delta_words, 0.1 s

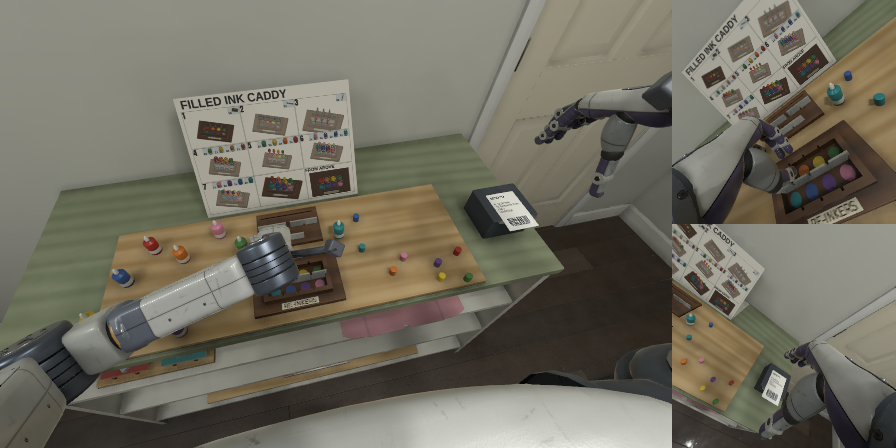R 349 303 348, 0 100 0, -22 0 98, 96, tips 15 -12 123, 21 106 124, 4 106 125, -13 107 122, -28 104 102. L -108 566 328, -2 100 4, 23 4 -97, 18, tips 15 -30 125, 24 -64 126, 6 -64 126, -10 -40 66, -22 -40 59. Base. Camera 1449, 0 80 60, 100 0 0

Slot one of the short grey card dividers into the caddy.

R away 1 L left 11 up 3 away 48 tipnear 1 open 1t500500500i500500500m500500500r500499500l500500499
